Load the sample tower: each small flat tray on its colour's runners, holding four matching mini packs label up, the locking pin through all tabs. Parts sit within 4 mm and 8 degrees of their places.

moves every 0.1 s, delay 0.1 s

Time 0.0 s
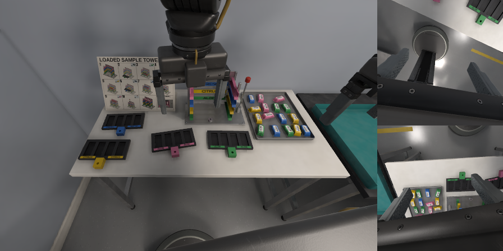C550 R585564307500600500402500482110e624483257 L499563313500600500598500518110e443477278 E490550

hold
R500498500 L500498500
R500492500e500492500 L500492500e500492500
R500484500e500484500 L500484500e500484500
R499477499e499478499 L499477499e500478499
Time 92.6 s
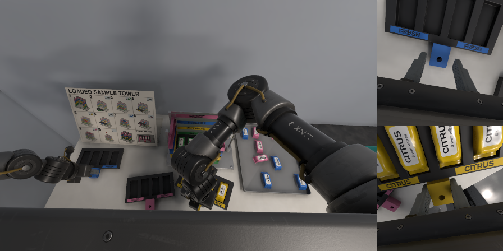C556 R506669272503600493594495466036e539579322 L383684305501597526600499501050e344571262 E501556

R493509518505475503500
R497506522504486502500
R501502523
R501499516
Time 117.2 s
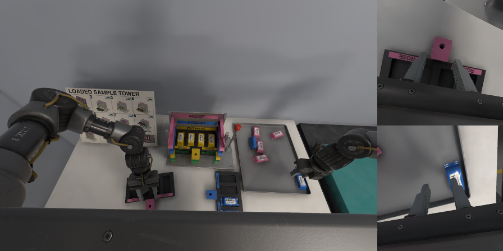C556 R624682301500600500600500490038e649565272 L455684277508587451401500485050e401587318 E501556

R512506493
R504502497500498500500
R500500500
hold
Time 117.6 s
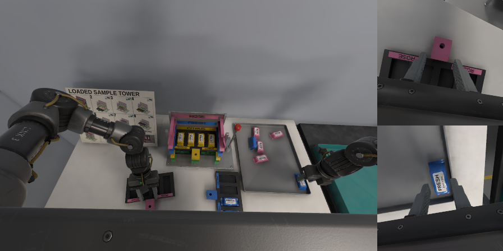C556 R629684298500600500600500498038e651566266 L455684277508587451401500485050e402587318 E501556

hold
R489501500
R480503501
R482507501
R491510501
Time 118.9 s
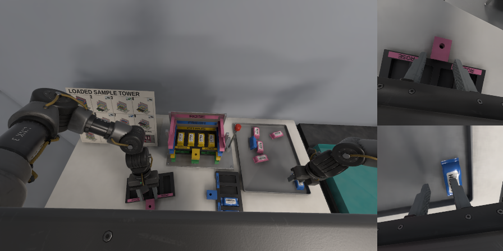C556 R620687298501600500600499497038e649570272 L455684277508587451401501485050e402587318 E501556

R502496500
R505491500500501501503
R512491500500503500500
R517495499500503500500
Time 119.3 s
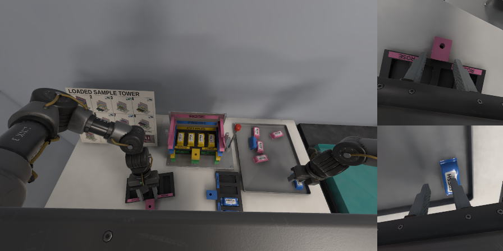C556 R620686298500600500600500497038e649569270 L455684277508587451401500485050e401587318 E501556

R514498498500502500500
hold
R501500500
hold
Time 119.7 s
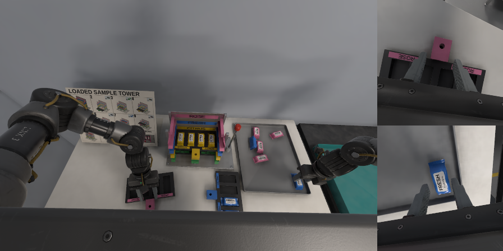C556 R625684298500600500600500494041e651567268 L455684277508587451401500485050e401587318 E501556

hold
hold
hold
R500506499500501500500
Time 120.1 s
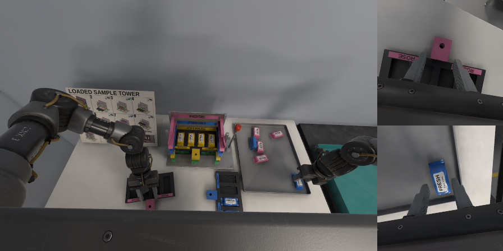C556 R625684298500600500600500494041e651567268 L455684277508587451401500485050e402587318 E501556

R500512499
R500514499
R500512500
R500507500
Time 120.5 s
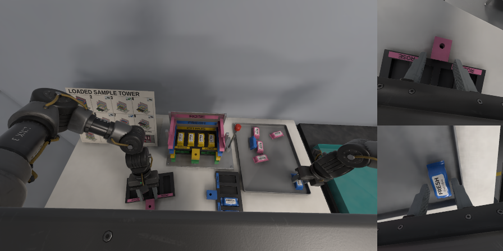C556 R625689298500600500600500493041e650569269 L455684277508587451401500485050e401587318 E501556

R500503500500500500485
hold
hold
hold
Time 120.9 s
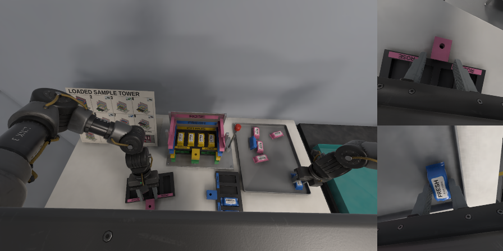C556 R625690298500600500600500493031e649570270 L455684277508587451401500485050e401587318 E501556

R500498500
R500490500500500500494
R500481500
R496477500500502500500
R489479499500505500500
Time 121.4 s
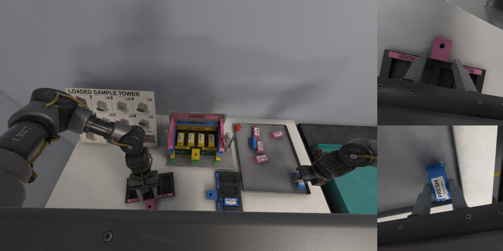C556 R625685298500600500600500493031e650568268 L455684277508587450401500485050e401587318 E501556

R474484498500513500500e499494506
R458487496500520500500
R446490495500527499500
R438493493500532499500
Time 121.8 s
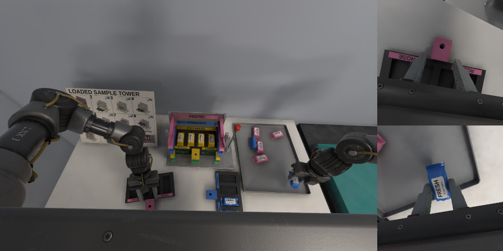C556 R612679297500600500596500472031e650566270 L455684277508587451401500485050e401587318 E501556

R436495492500534500500e474517543
R435496492500535500500
R436498491499535500500
R436500491499536500500
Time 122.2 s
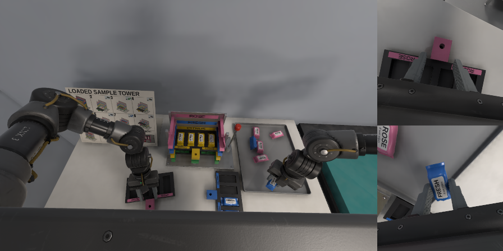C556 R586676293501600500572500430031e640572286 L455684277508587451401500485050e401586318 E501556

R436504491499536500500e440525551
R436507492500536500500e433526547
R439512493500535500500e434528536
R443516494500533501500e438528524
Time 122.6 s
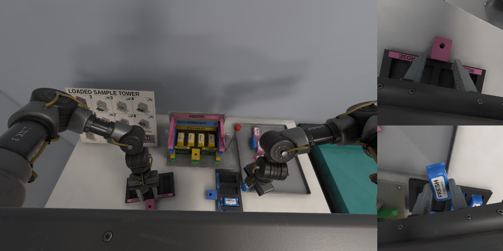C556 R560678289501600499529499404031e616583306 L455684277508587451401500485050e402586318 E501556

R457516496501525501500
R472514498501517501500
R487509499500509501500
hold
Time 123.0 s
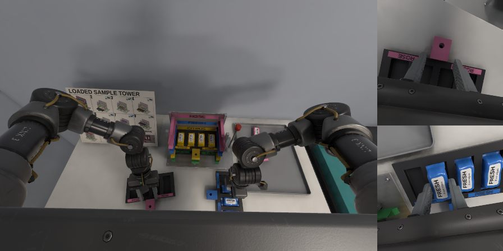C556 R544685288500600500497500400031e597593313 L455684277508587451401501485050e402587318 E501556

R500500499500501500500
hold
hold
hold
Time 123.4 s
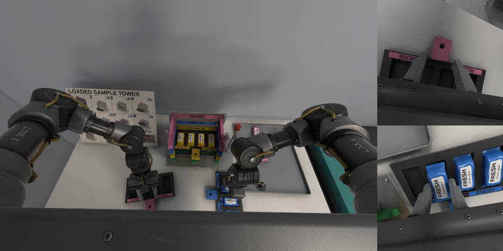C556 R543685288500600500496500400031e595594313 L455684277508587451401500485050e401587318 E501556

R500505500
R499510499
R500512499
R500510500
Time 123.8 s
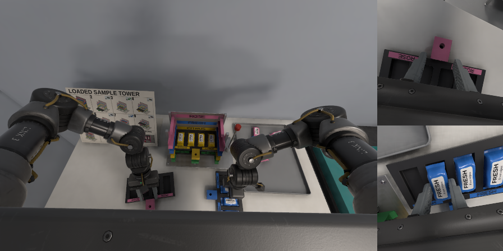C556 R543688288500600500496500400031e595595312 L455684277508587451401500485050e401587318 E501556

R500506500
R500502500500500500514
R500500500500500500509
hold
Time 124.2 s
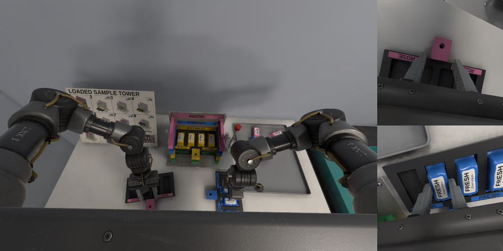C556 R543690288500600500496500400031e596597311 L455684277508587451401501485050e402587318 E501556

hold
R500499500
R500493500
R500486500
